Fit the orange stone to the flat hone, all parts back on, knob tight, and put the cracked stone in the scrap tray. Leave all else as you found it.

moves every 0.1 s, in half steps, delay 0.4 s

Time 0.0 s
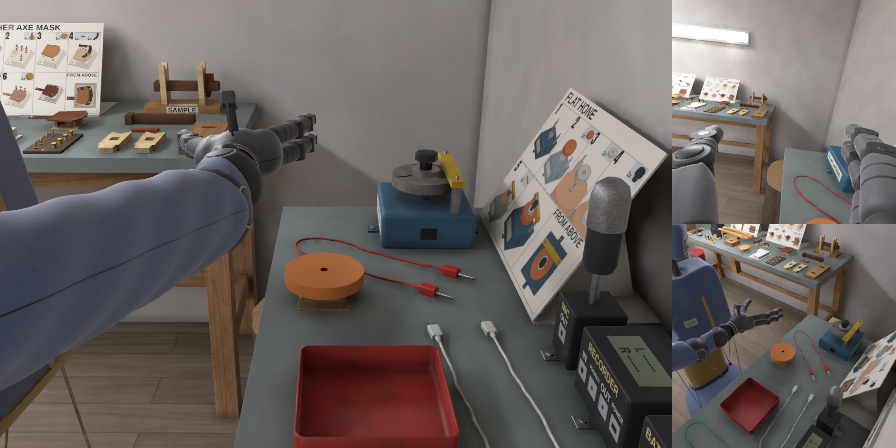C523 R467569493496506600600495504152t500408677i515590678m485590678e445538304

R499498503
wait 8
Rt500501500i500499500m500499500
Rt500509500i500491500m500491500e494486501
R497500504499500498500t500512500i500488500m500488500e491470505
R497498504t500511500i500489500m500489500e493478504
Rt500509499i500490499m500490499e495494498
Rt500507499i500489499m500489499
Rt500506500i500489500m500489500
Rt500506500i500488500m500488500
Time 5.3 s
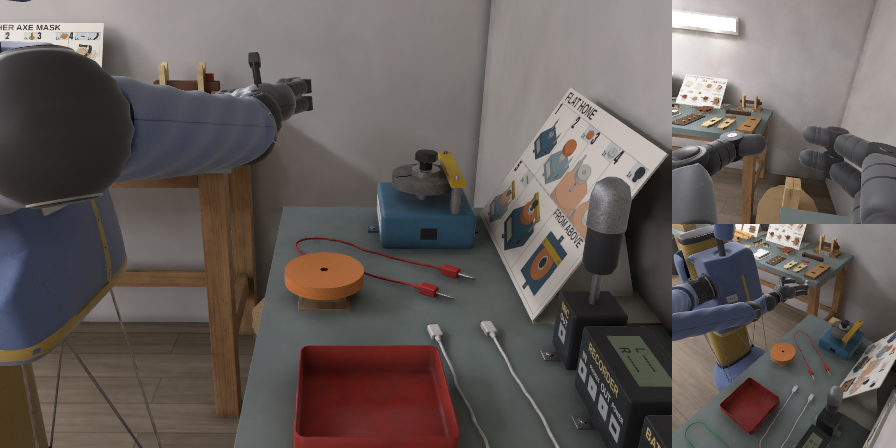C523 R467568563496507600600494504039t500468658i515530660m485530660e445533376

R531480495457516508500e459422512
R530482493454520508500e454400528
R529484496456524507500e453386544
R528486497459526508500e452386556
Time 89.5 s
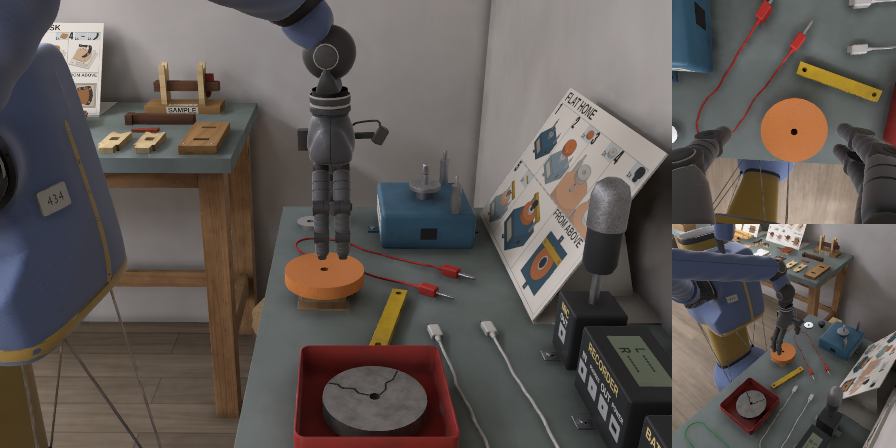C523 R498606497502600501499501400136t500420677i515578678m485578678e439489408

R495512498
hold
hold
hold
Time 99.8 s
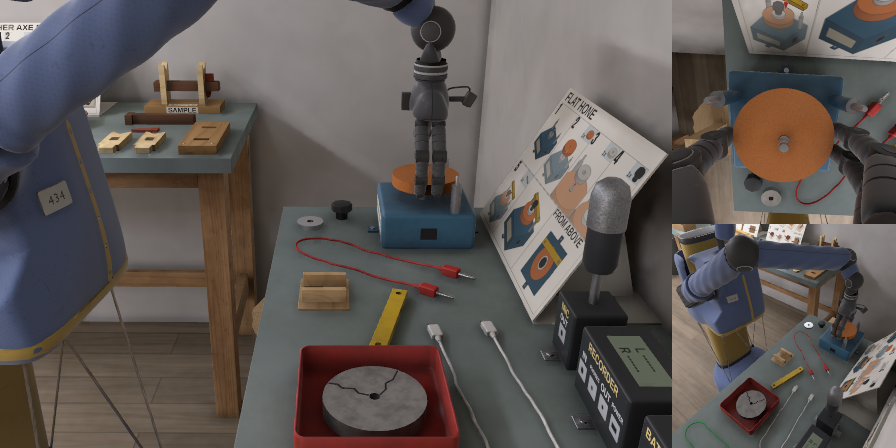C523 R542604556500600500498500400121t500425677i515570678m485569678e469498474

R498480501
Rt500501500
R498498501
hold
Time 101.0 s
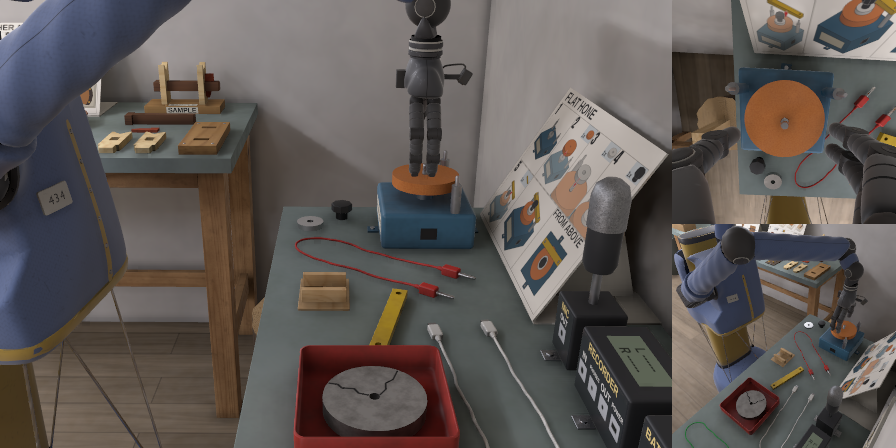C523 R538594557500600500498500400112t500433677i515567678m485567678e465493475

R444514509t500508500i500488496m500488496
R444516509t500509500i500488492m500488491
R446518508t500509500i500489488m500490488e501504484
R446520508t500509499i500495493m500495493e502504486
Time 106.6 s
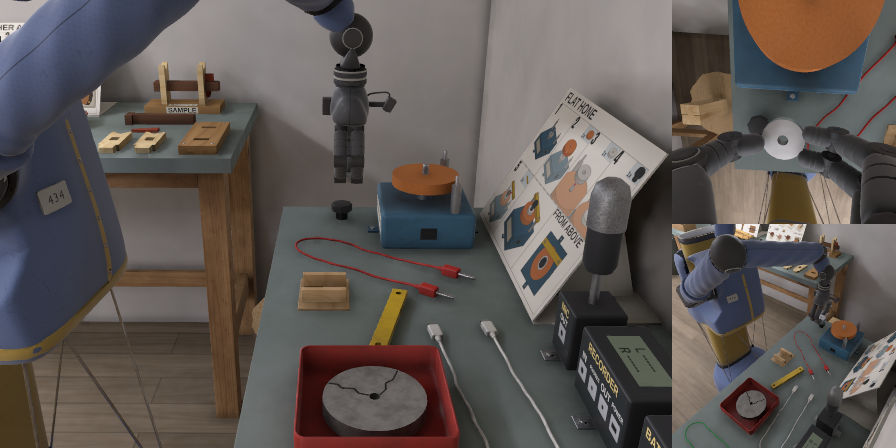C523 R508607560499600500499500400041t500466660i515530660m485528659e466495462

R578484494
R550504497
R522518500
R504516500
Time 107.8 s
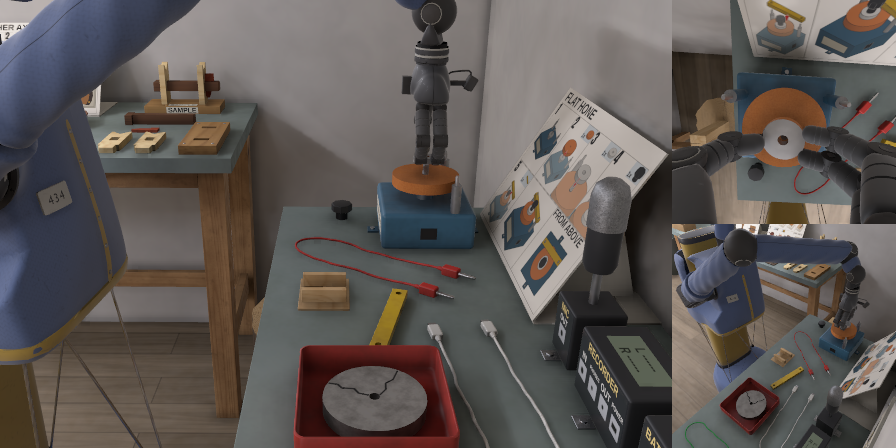C523 R542597556500600500499500400041t500466660i515530660m485528660e466494476

R497494499507500501500
R496492497513500500500t500515492m500491497
R495490496516500501500
R496492497514500502500
R496494502510500502500
R497496504
hold
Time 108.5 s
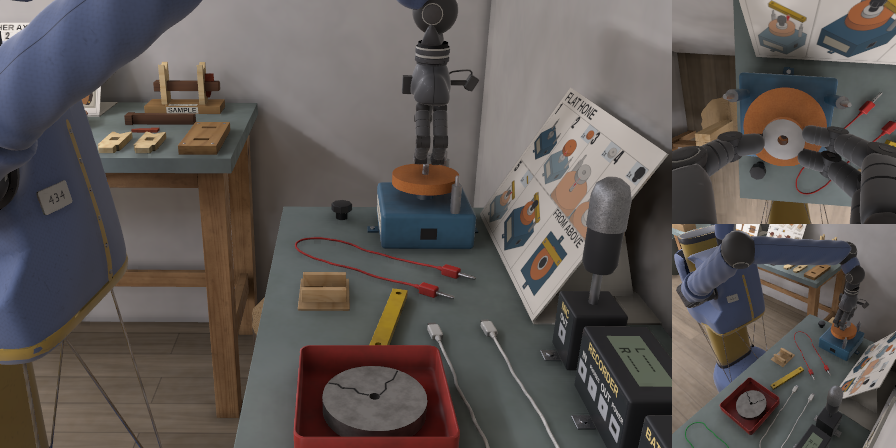C523 R541597556500600505499505400041t500466660i515530660m485528660e467495470

hold
hold
hold
hold
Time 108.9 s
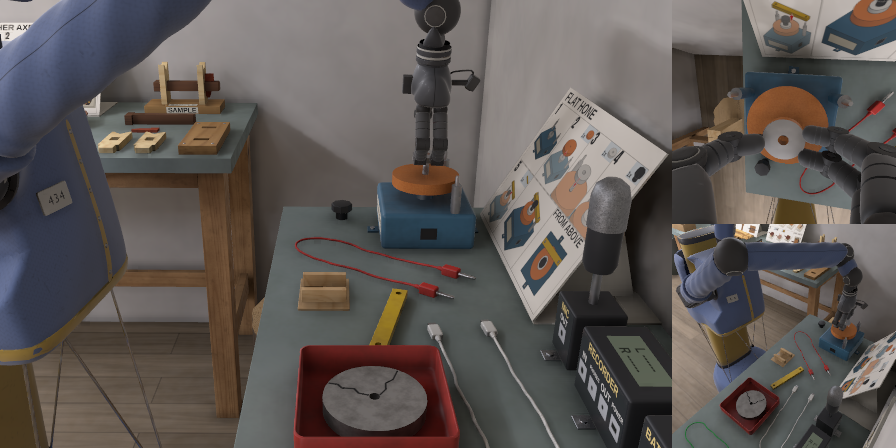C523 R541596556499599512499512401041t500466659i515530661m485528660e468497463

hold
hold
R499502503
R499506503
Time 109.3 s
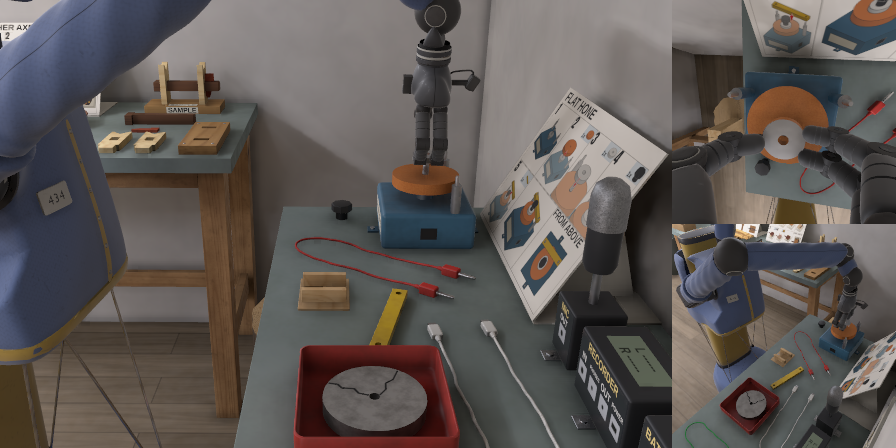C523 R541596556499599512499512401041t500466659i515530661m485528660e468497463

R496510502
R496512502
R498514501
hold
hold
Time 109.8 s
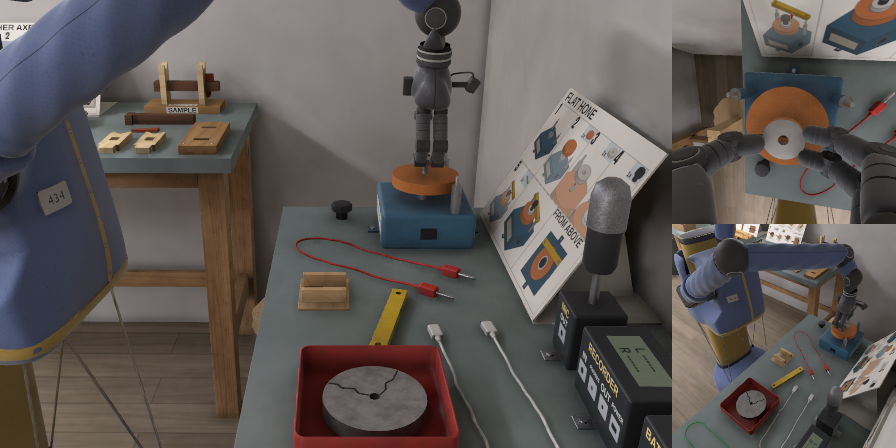C523 R541597556499599512499512401041t500466659i515530661m485528660e468498463

hold
hold
hold
R499506503
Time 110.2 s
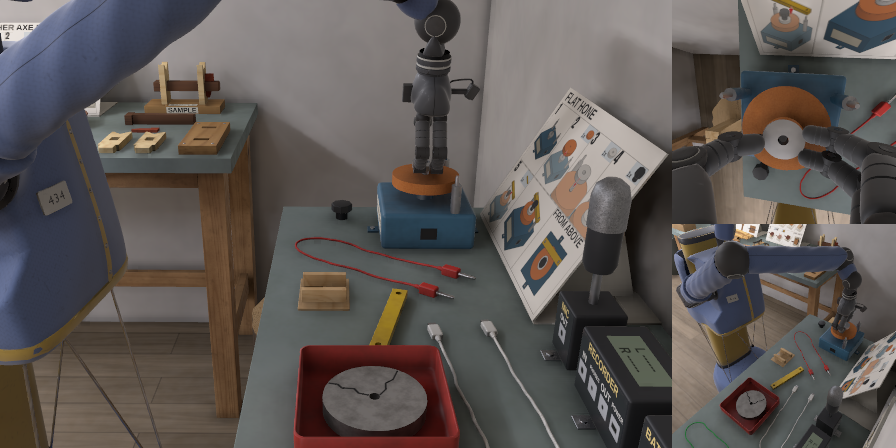C523 R541600556498599512499512401041t500466659i515530661m485528660e470499462

R499514503
R496518502
R496514502
hold
R499500503
hold
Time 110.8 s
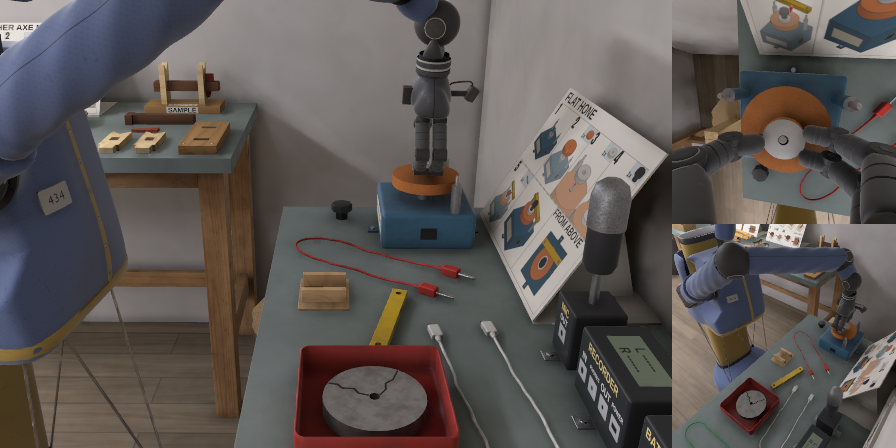C523 R541601556499599512499512401041t500466659i515530661m485528660e470500462

hold
hold
Rt500508496i500494498m500496499
R498496501t500501500i500499500m500499500
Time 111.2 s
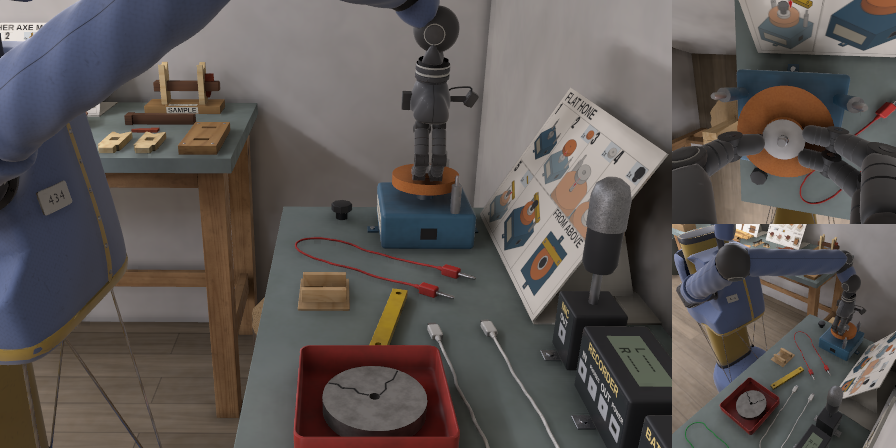C523 R541603556499599512499512401041t500466659i515530660m485528660e471501462

R498494501t500499502i500501500m500502500
R499492503t500497505i500503500m500503500
R497490504t500496507i500504500m500505500
R497486504t500499503i500505502m500505500
R498474501t500500499i500505503m500507503
R495464503t500500496i500503503m500505503
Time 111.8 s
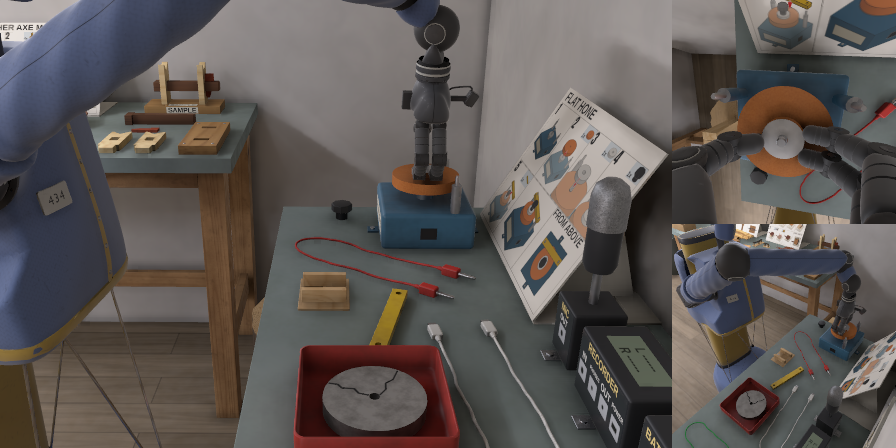C523 R541603556499599512499512401042t500465661i515531661m485528660e471501462

R480464510
R460474518497500499500
R434490529495498498500
R416504538493496499500
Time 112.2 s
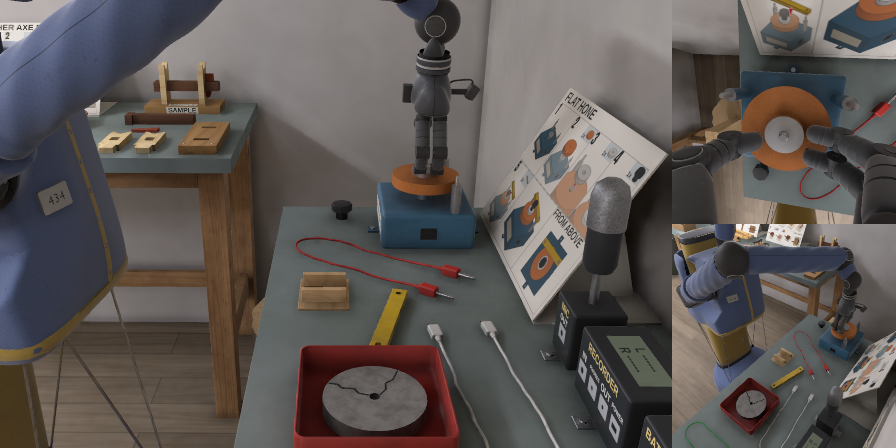C523 R541599556499599512499512401050t500463664i515536663m485535662e470500462

R407516543493496499500
R406528541493494499500
R412542538491494500500e504502525
R420554536492496502500e510510533
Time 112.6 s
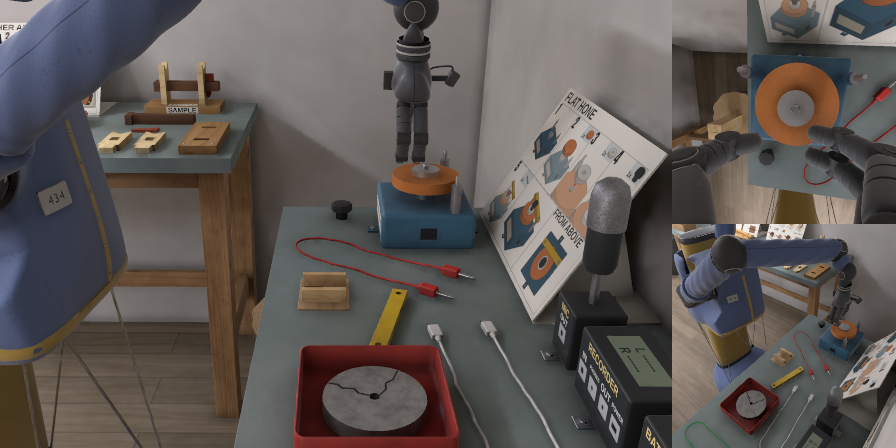C523 R533595559499599510499510401052t500462662i515537664m485537663e467495462

R431568533494496501500
R451574523494496501500
R471564513496496500500
R486548507
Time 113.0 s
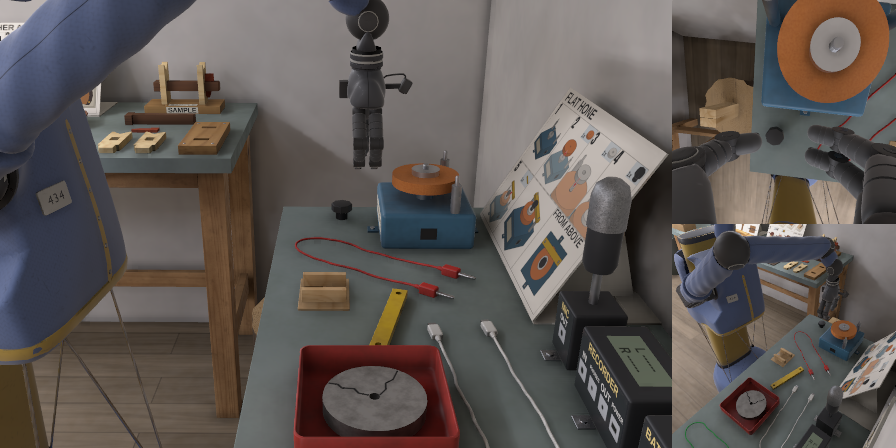C523 R511603568500600504504504400052t500462662i515537664m485537663e466494466

R494522501
R497504499
hold
hold
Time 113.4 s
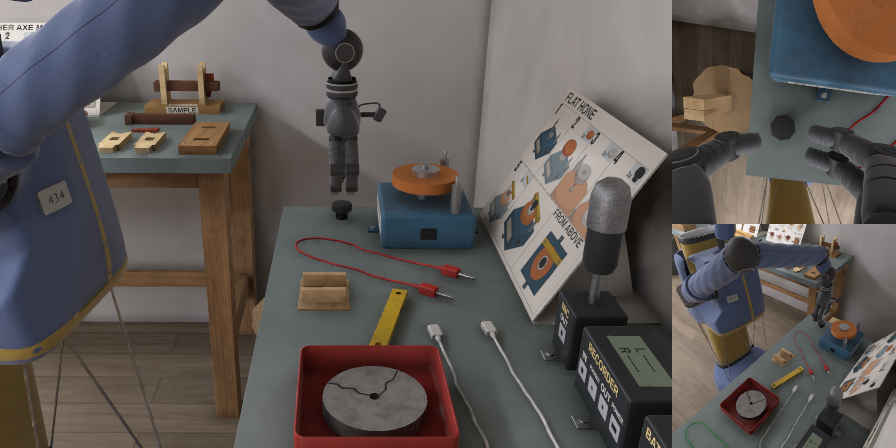C523 R503618572500600500506500400052t500462662i515537664m485537663e470499472

hold
R501514502500498500500
R502530504
R502538504499498503500
R499538503
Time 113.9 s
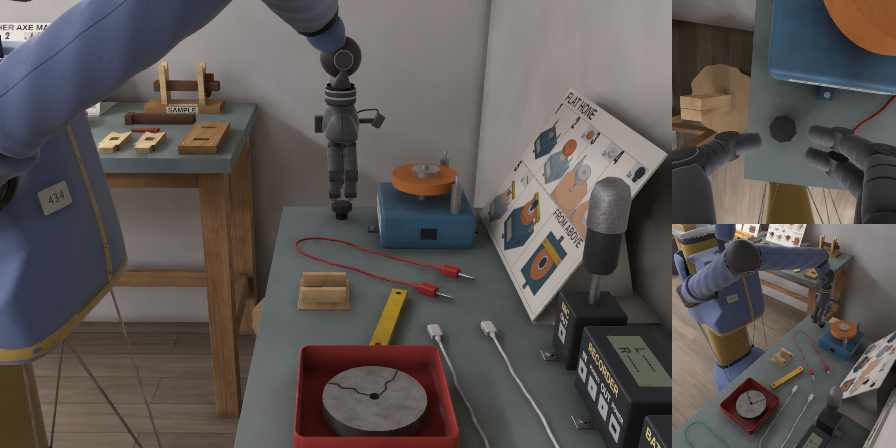C523 R502619572500600500506500400052t500462662i515537664m485537663e471501472

R496532502500498500500
R496524502
R498510501
hold
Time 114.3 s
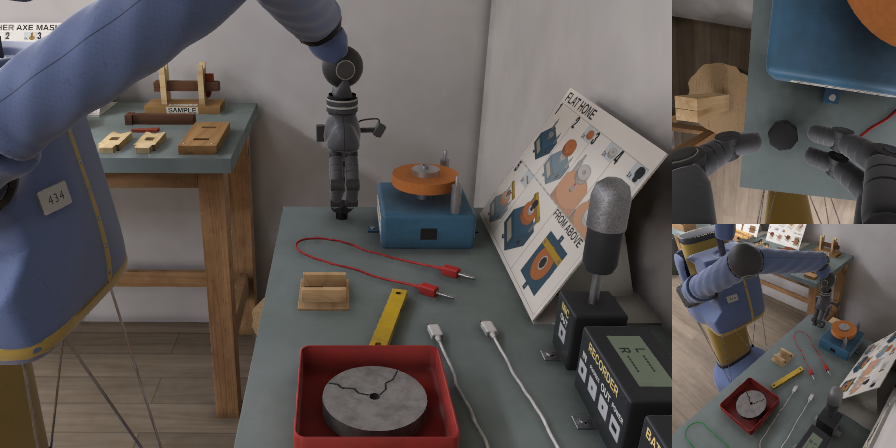C523 R503624572500600500507500400052t500462662i515537664m485537663e473504473

R498498501
hold
hold
Rt500506497i500495496m500495497
